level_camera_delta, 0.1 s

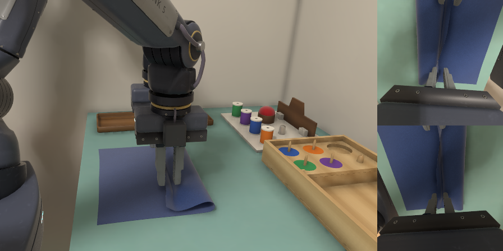R -21 285 468, 0 100 -1, 97 0 23, 16. L -51 285 611, -1 100 0, -97 0 -23, 16. Base. Camera 323, 2 37 93, 100 -4 0

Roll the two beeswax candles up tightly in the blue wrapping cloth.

R489503498501499500500 L487503497500500500500 B500500500
